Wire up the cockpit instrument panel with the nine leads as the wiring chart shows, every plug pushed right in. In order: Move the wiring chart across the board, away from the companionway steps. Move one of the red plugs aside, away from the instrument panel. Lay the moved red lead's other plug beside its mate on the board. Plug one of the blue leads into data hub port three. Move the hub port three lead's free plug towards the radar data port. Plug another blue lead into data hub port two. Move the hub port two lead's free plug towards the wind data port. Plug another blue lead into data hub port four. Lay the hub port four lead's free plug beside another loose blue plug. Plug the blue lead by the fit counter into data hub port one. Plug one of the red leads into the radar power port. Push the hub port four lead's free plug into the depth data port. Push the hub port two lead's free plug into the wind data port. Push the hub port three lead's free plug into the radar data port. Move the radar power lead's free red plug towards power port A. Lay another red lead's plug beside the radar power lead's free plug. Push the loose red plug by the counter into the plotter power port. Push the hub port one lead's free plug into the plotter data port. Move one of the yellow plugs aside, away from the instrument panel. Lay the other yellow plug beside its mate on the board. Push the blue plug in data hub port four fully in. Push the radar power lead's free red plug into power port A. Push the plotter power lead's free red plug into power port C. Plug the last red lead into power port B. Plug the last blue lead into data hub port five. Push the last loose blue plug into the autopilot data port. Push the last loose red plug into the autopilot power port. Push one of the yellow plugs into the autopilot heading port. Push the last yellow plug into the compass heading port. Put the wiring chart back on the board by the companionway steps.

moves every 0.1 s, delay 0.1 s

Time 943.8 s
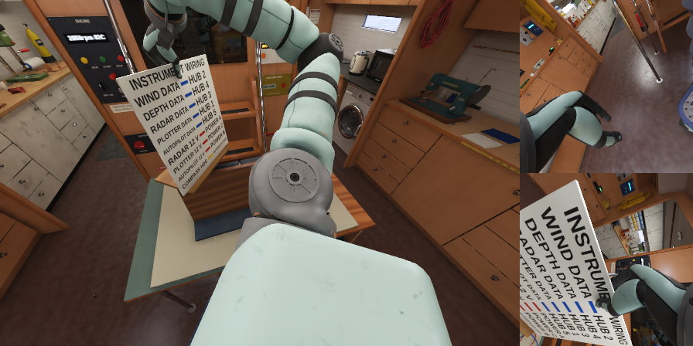C545 R450532368513591540405500532000t512533604i517543605m504544605e532522355 L440719161500600500588500452013t513479605i513443605m505463562e494613131 E428545

R521497530501514500500
R522497531501515499500
R522497532500516499500
R521498532500515500500
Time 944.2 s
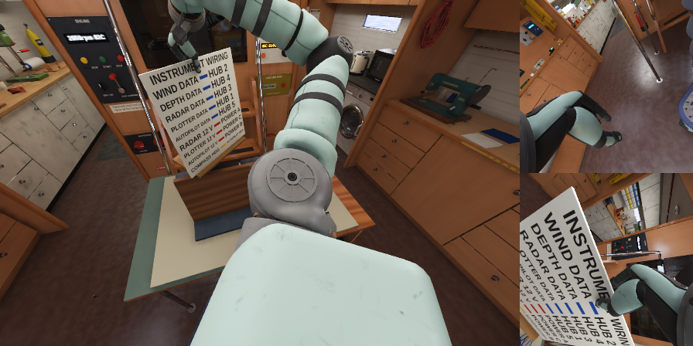C545 R460532381521591536414500551000t513533604i517543605m502544604e536523354 L440719160500600500588500452013t513479605i513443605m505463562e494613131 E428545

R521497532501515500500
R521497532501516500500
R521497532501516500500
R522497532501515499500
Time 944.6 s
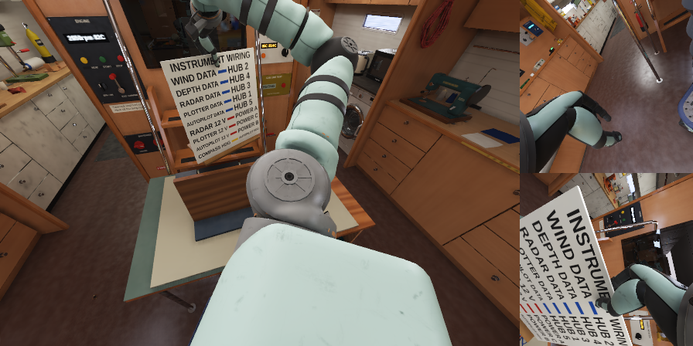C545 R470533396529591530428500570000t513533604i517543605m502544604e539523353 L440719160500600500588500452013t513479605i513443605m505463562e494613131 E428545

R522498532501515499500
R521498532501515500500
R521497532501515500500
R521497532501516499500
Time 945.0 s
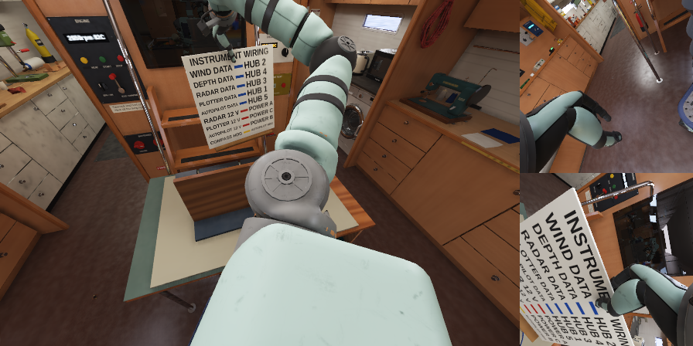C545 R480533411535591522446500584000t513533604i517543605m502544604e538523353 L440719160500600500588500452013t513479605i513443605m505463562e494613131 E428545

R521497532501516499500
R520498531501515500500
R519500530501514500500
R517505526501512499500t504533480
